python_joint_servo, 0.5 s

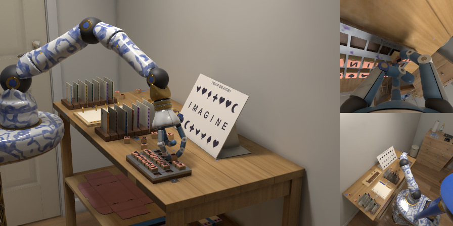R joints 23 53 -40 79 26 40 27, 436 -503 47, 1 -38 -93, 0 -93 38, 28, tips 0 29 102, 17 8 146, -17 8 146. Torso joints 532. Base. Camera -286 -1830 679, 45 84 -31, 88 -47 0
arm.servo_j([0.410, 0.929, -0.704, 1.382, 0.446, 0.700, 0.464])
arm.gripper.move(0.028)
arm.move_thumb(0.000, 0.029, 0.102)
arm.move_index(0.017, 0.008, 0.146)
arm.move_middle(-0.017, 0.008, 0.146)
torso.move(0.532)
base.move(0.000, 0.000, 0.000)

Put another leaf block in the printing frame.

arm.servo_j([0.415, 0.931, -0.697, 1.390, 0.449, 0.685, 0.455])
arm.gripper.move(0.013)
arm.move_thumb(0.000, 0.029, 0.101)
arm.move_index(0.010, 0.007, 0.144)
arm.move_middle(-0.011, 0.007, 0.144)
